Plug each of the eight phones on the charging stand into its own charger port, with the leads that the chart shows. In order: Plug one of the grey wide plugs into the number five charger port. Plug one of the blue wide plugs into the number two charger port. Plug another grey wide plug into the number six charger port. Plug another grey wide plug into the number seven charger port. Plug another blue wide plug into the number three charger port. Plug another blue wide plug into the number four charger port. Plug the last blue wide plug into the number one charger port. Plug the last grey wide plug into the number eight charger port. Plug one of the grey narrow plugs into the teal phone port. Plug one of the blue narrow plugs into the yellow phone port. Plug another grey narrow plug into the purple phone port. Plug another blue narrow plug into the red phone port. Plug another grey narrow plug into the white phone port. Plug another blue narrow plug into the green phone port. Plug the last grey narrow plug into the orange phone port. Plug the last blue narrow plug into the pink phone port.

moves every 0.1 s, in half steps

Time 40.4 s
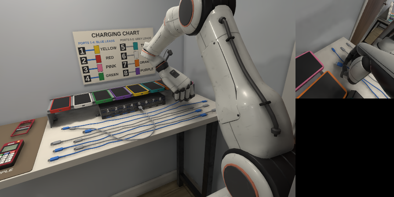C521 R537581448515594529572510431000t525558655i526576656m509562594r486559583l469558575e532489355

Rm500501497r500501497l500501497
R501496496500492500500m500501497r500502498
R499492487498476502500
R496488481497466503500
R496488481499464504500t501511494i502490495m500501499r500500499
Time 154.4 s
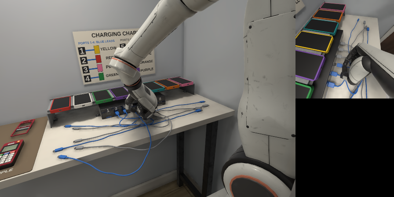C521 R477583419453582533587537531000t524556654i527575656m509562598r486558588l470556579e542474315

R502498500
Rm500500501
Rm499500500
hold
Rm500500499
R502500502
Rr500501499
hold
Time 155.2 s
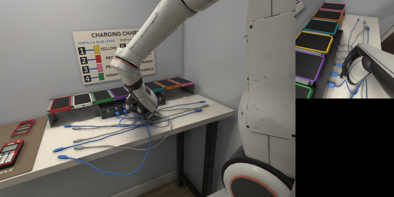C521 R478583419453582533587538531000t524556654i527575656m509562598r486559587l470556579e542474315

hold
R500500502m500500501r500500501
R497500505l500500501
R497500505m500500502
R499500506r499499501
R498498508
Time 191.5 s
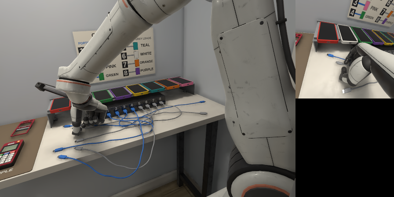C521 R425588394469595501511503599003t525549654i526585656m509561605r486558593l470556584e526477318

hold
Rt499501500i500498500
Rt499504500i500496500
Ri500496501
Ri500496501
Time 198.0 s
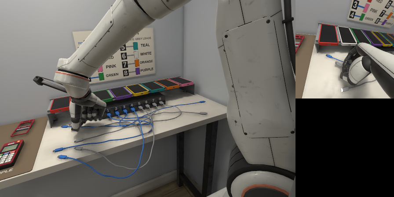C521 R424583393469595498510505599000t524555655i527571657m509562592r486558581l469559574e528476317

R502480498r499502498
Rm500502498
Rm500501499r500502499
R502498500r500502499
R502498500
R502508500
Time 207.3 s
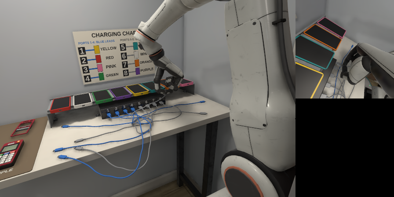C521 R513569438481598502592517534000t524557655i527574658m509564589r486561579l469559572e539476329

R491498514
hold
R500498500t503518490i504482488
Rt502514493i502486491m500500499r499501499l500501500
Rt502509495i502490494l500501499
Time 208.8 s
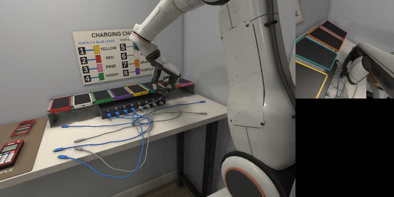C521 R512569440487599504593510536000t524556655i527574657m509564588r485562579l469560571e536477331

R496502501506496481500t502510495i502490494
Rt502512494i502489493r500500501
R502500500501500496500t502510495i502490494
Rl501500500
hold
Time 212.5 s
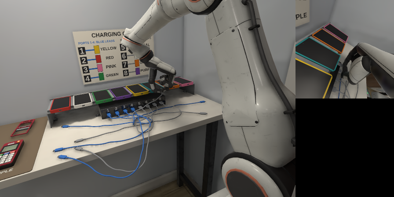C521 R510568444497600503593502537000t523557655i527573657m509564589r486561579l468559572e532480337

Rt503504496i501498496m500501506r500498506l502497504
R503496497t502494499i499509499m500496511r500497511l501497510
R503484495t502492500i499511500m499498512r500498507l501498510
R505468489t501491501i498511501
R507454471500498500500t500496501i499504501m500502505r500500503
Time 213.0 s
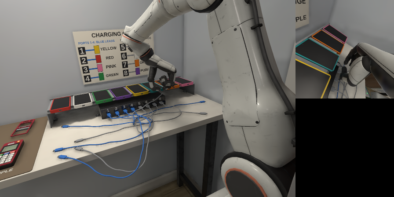C521 R510565443497600503593501537002t525549655i526584656m509561603r486558589l469556583e533479335

R505448452500492500500m500501503l501500501
R479460438502480502500i500499500r500500503
R452480432503470503500r500499502
R436492430505466505500r500499502
R431496431505464507500
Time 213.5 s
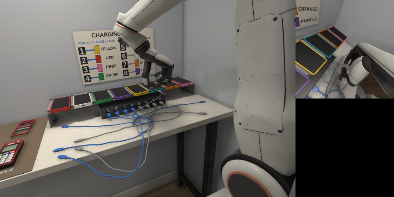C521 R503557429495600505585502553004t525548655i525586657m509562605r486557593l470555584e541474318

R435498434503462507500
R433500434503462507500
R432500436502462509500
R432500436500462510500
R434498438500464510500
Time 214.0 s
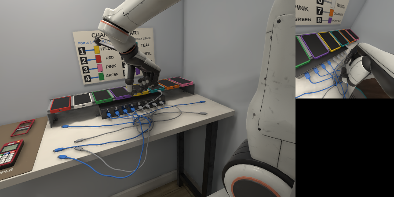C521 R482557409487599505559504581004t525548655i525585657m509562606r486557594l470555584e549473306

R432498438500462510500
R432500438500462510500
R432500438500462510500
R434498440498464510500
R432498438498462510500
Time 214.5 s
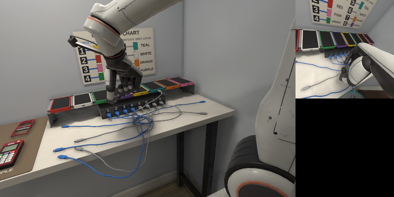C521 R465557394480598501530506595004t525548655i525585657m509562606r486557594l470555584e556474302

R432500440498462510500
R431502442498462510500
R427512441496462509500
R425524442496464509500
R425542448496468509500
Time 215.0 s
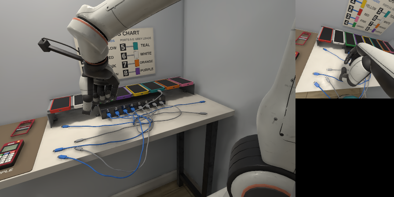C521 R443560375475596490492508599004t525548655i525585657m509562606r486557594l470555584e556473303

R430558456496470509500
R438566468496476507500
R448568476496484507500
R461556483497490505500
R474540490499492504500
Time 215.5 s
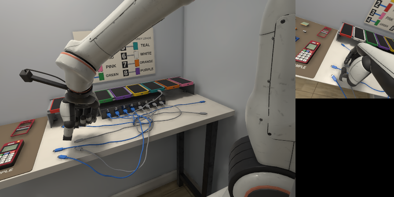C521 R427577366474595482472510595004t525548655i525585657m509562606r486557594l470556584e545473309

R488518497
hold
hold
hold
R502500500
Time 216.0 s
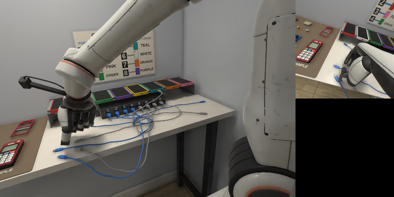C521 R425580365474595482470510595004t525548655i525585657m509562606r486557594l470555584e543473309

R500514500
R495542497500496502500
R491552494
R493538494500498500500
R497518497
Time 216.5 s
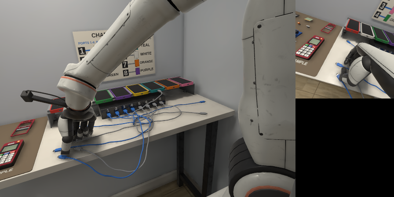C521 R423588364473595482468509594003t525548655i526583655m509562606r486557594l470555584e538474311

hold
Rt500505500i500498502
hold
Ri500498502
R503514497t499503500i500497502
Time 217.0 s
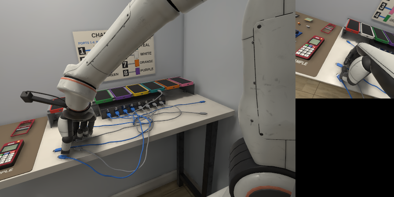C521 R423588365473595482468509594000t525553654i526580655m509562606r486557594l470555584e538474311

Rt499503500
Ri500497502
Rt500503501i500497502
Rt500503501i500497502
Ri500497502
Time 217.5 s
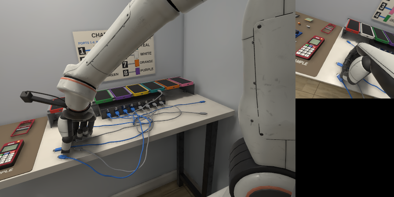C521 R423588364473595482468509594000t525556654i527575656m509562606r486557594l470555584e538474311

Rt500502499i500498499m500500499r500500499
Rt501510495i501491495m500500496r500501496l500501497
Rt502517491i503485491m500499495r500500496l501500496
R505510497t503519490i504483490m500500495r500500496l501501496
R505504497m500500495r500500496l501501496
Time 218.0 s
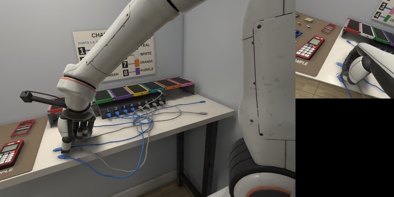C521 R423588364473595482468509594000t525557654i526575656m509562600r486557589l470556580e538474311

R504496499m500500496r500500496
R502488498m500500496r500501496l500501497
R502476498t502517491i503484491m500500496r500501496l500501497
R502468498t502513493i503488493m500500496r500501496l500501497
R502474500t501509496i502491496m500500496r500501496l500501497
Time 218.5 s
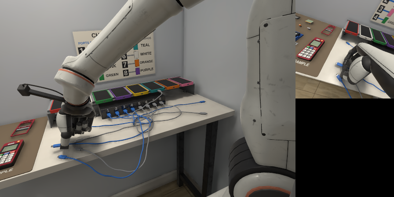C521 R423584364474595481468510594000t525557655i528575657m509562594r486558583l470558575e540474310

R500486500i500491495m500501496l500501497
Rm500501497r499502498
Rm500502498
hold
Rr500502499
hold
R503500503
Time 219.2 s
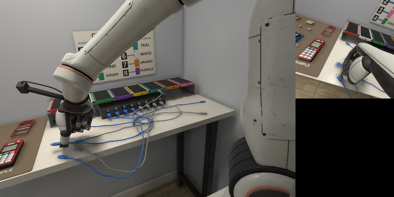C521 R423582364474595481468510594000t524557655i527575657m509564589r486561579l469559572e541473310

hold
hold
hold
R506490501500516498500
R509484504501532496500
R511480507501538496500t502510495i501490494
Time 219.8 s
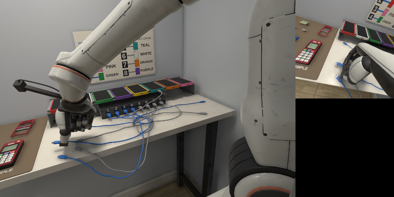C521 R424581365473595484479510597000t524557655i527575657m509564589r486561579l469559572e541473310

R510480508501538494500t502512494i502488493
R508482508501536494500t503514493i503486492
R508482508499536494500t503516491i503485490
R510482508499538494500t503518490i502482488
R512482509499538494500t503519489i501480487
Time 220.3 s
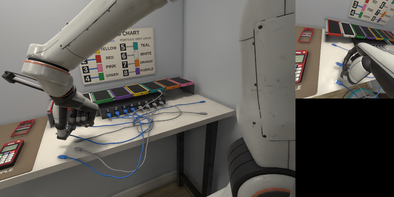C521 R427576368474596494515510598000t524558655i528576658m509564589r486561579l469559572e536474311

R514482511497538493500
R514482511497536493500
R515482514497536493500
R517484514497538493500
R519484517497538493500
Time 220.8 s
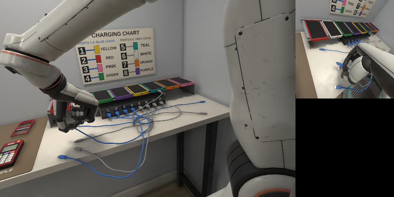C521 R430572371477597501545510589000t523558655i527575658m509564589r486561579l469559572e529476312

R523484517497538493500
R528484521495538493500
R535484526495538495500
R551486538497534495500
R567488548497532495500
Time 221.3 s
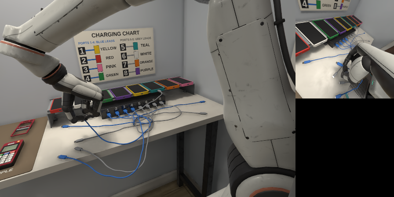C521 R440568379483598505575509565000t523558655i527575658m509564589r486561579l469559572e524477316

R580494553497524497500
R588498557498516498500
R592498557498512498500
R592498557498512498500
R591500559501512496500
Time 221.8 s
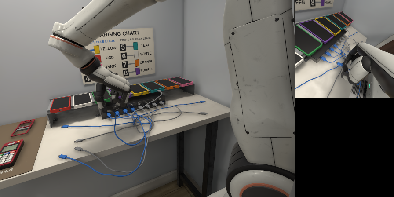C521 R463567394485599505585510552000t523558655i527575658m509564589r486561579l469559572e533475317

R591500559501512496500
R591500559500512498500
R593500560500512498500
R590500563501512496500
R581500569501512496500
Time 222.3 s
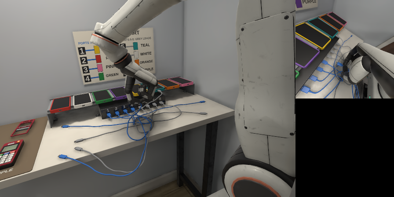C521 R487567410487599505590510542000t523558655i527575658m509564589r486561579l469559572e539474317

R548502576501510496500
R517504578
R496506565
R486502546502502498500
R485500531
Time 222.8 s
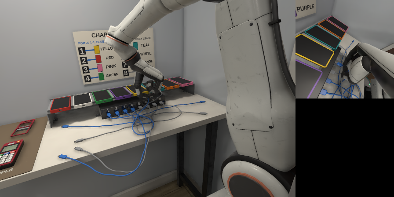C521 R492569428489599505592509537000t523558655i527575658m509564589r486561579l469559572e533477328

R491498523
R498498510
R500498502t504517490i503482488
Rt503513493i502486491m500500499r499501499l500501499
Rt503509496i502490494
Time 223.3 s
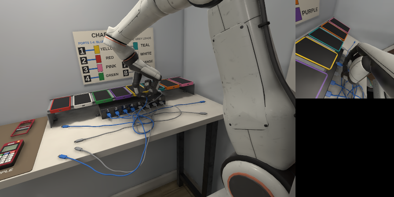C521 R491569431489599506592508537000t523558655i527575658m509564589r486561579l469560572e531478330

Ri502490494
hold
Rm500500501l501499501
R500498498
hold
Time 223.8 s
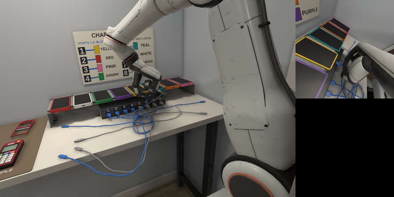C521 R491569431489599506592508537000t523558655i527575658m509564589r485562579l469560572e531478330

hold
R502498498
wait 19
R500498502504500493500
R497498505505500487500
R495498505505500489500t502510495i501489493
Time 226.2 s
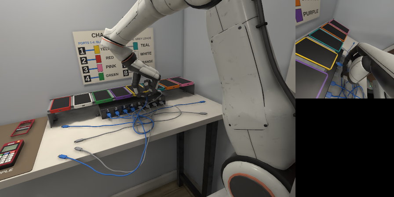C521 R490569431494600508593503537000t523558655i527575658m509564589r485562579l469559572e529479331

Rt502509495
Ri502490494
Ri502490494
hold
R500498500
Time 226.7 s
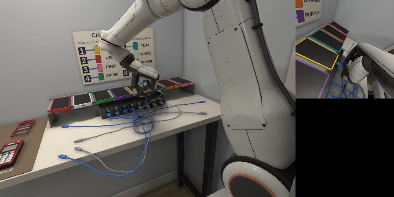C521 R490568432496600509593501537000t523558655i526575658m509564589r485562579l469559572e528479332

R499498504
R499500504
R499500504
R499498504
R499498504
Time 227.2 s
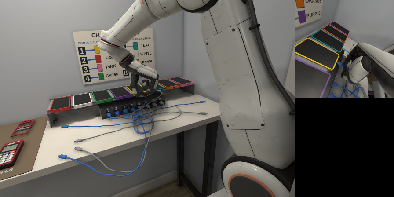C521 R489569433496600508593501537000t523558655i526575658m509564589r485562579l469559572e527480333

Rt503511495i502488493
Rt504513493i503486491
Rt504515492i503485490
Rt504517491i504483489
R499496504t504518490i503481487
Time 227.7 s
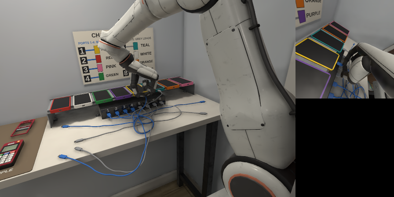C521 R490569433496600509593501537000t524558655i528576658m509564589r485562579l469559572e527480333

Rt504519489i503480486
Rt505517490i504482488
R502496500t505519489i504480486
R500494502500500502500
R499494506499500506500
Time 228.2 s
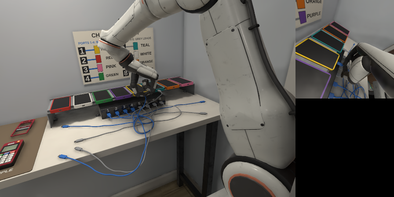C521 R489568433495600508593501537000t523559655i527576658m509564589r485562579l469559572e527480333

R496496507500500498500
R494496507507498487500
R492498506506498491500
R494498509499500506500
R498498510
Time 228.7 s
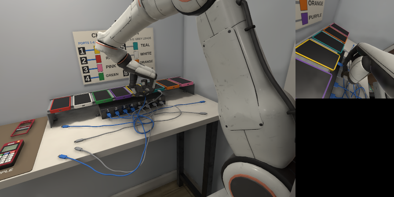C521 R489568434497600509593499537000t523559655i527576658m509564589r485562579l469559572e526480334

R498496508500498502500
R494496507
hold
hold
hold
R500498502t505518490i504480487r500499501
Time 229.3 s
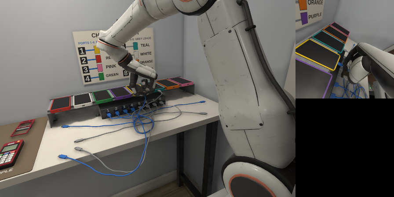C521 R489568434497600509593500537000t522559655i527576658m509564589r485562579l469559572e526480334

R502498498t504510493i502489491m500498505r500497503l501499502
R503498497t503498498i500501496m500498510r500497509l501497508
R503496497500500498500t502490500i499509498l502496509
R503484495t501490502i498509500m500500505r500499505l501498509
R505470489i499507501m500500503r500500503
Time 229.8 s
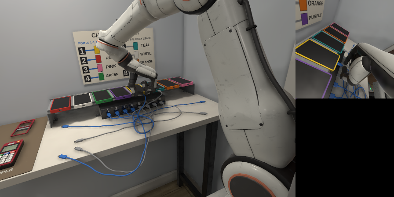C521 R489567434497600509593499538001t524551654i526583656m509562599r486558588l470555582e527480333

R509454471500496502500t500498500m500500503r500500503
R508448455500490502500m499500503r500500503
R493460447502480502500i500499500m499500503r500500503
R476480450503470503500m500500503r500499502
R466492451503464503500m500500503r500499502
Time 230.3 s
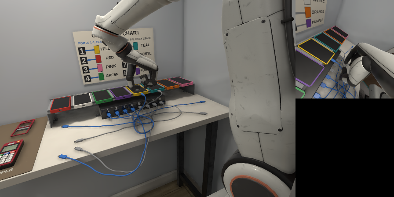C521 R487557423494599510586500551004t524549654i525585657m509562603r486558593l470556584e535475321

R463496455503462503500
R463498457503462505500
R465500457503464507500
R465498457501464506500
R464498459501462506500
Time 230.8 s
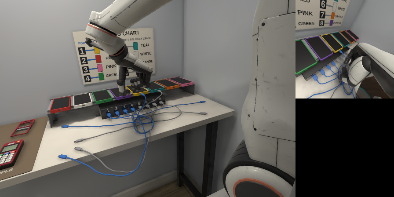C521 R477557412488599510566500575003t524549654i525585656m509562605r486557594l470556584e545473310

R464498459501462506500
R464498459500464508500
R462498459500464508500
R462500459500462508500
R462500459500462508500
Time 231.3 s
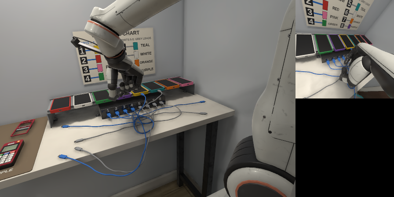C521 R465557400480598505532502595003t524549654i525585656m509562605r486557594l470556584e553473303

R464498461500462508500
R464500461498462508500
R461504463499462506500
R459510462498462508500
R457520462496464507500
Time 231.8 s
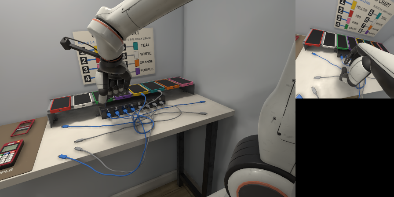C521 R453559388475597496496503600003t524549654i525585656m509562605r486557594l470556584e558474300

R455536463496464507500
R452550467496464507500
R455566471496468507500
R460570479499476506500
R470562487499484504500
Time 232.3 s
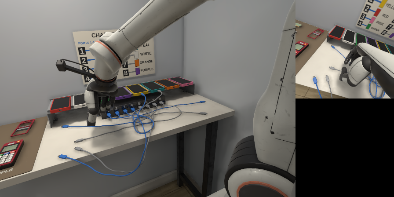C521 R441573379474596486466505594003t524549654i525585656m509562605r486557594l470556584e552473304

R483544492499492504500
R493524496499496504500
hold
R502500502
hold
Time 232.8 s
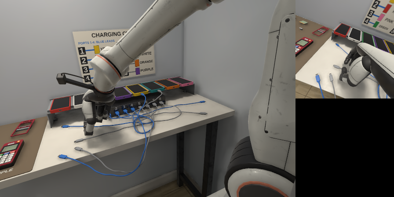C521 R438580378473595484462505592003t524549654i525585656m509562605r486557594l470556584e549473307

hold
hold
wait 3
R498526498
R493548494500498500500
R491548494
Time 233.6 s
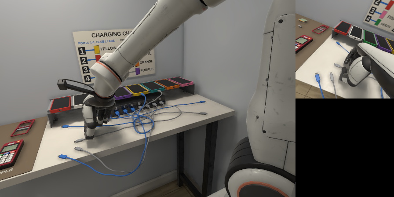C521 R437585377474595484461505592003t524549654i525585656m509562605r486557594l470556584e546473308

R493528496
R497510497
R501508496
Rt500504501i500497501
hold
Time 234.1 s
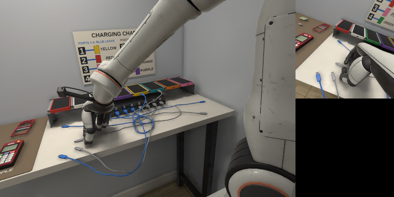C521 R436588377473595484461504592002t524549654i526584655m509562605r486557594l470556584e544473310

Ri500497501
Rt500503501i500496501
hold
Rt499503501i500496501
Rt499503500i500496500
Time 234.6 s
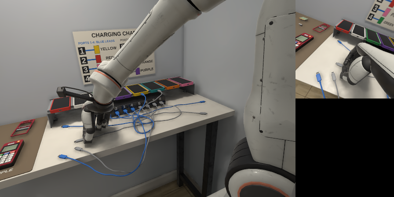C521 R436588377473595484461504592000t525555654i526578656m509562605r486557594l470556584e544473310

Rt499503500i500496500
Rt500503500i501496500
Rt500499500i500500501
Rt500506497i501494497m500500498r500500498l500500499
Rt501513493i502487492m500500495r500500496l501500496
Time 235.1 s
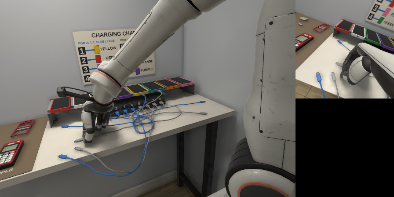C521 R436588377473595484461504592000t525557654i527576656m509562604r486557593l470556584e544473310

Rt502518490i503483489r500500496l501501496
Ri504483490m500500495r500500496l501501496
R504504499m500500496r500500496l501501496
R504498499m500500496r500501496
R504490499m500500496r500501496l500501497
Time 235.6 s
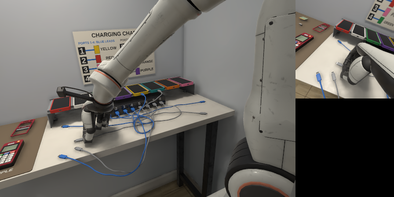C521 R436588377473595484461505592000t525557654i526575656m509562597r486557586l470557577e545473310

R502482498m500500496r500501496l500501497
R500474500t502515492i503486492m500500496r500501496l500501497
R500468500t501511495i502490495m500500496r500501496l500501497
R502474500t501509496i502492496m500501496l500501497
R502488498r499502498l500501498
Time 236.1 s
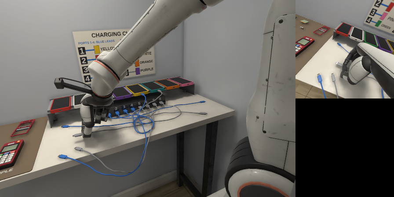C521 R436582377473595484461505592000t525557655i527575657m509562590r486558580l469559573e547473308

Rm500502499
hold
hold
R504492501498514498500
R506486499497530495500
